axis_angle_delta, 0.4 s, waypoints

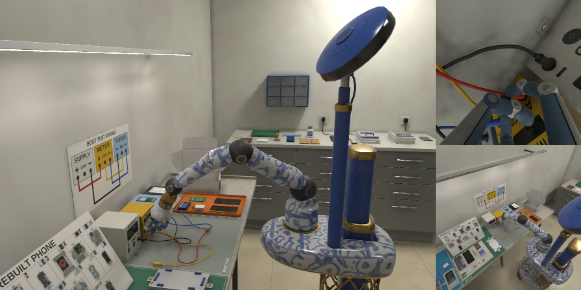R 700 134 37, 46 0 -89, 89 3 45, 14, tips 0 29 102, 8 -1 129, -8 -1 129. Base. Camera 115 1413 771, 21 -95 -24, -98 -21 -2

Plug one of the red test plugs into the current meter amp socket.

position: -0.4 -0.1 0.5; rotation: -0.11 0.99 -0.02 0.1; gripper: 2.1; thumb: 0.0 -4.3 3.0; index: 1.0 1.3 0.5; middle: -1.0 1.2 0.5
base: -0.1 0.0 0.0
